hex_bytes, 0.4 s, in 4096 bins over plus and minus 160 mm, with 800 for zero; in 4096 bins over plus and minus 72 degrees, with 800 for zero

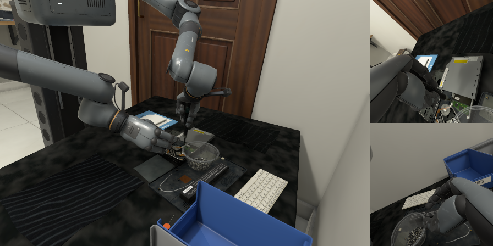R -17 323 556, 72 50 48, 55 -1 -83, 8, tips 16 29 123, 25 64 125, 6 44 75, -13 40 67. L 34 341 714, -7 100 3, 27 5 -96, 8, tips 16 -34 123, 24 -57 124, 6 -59 124, -14 -43 56. Base. Camera 960, 3 44 90, 100 -7 0

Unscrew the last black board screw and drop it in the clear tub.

800800800800800800EB18008008008008008008008008008008008008067F48187F87F8773FFF800800800800800800800800800800800800800800800
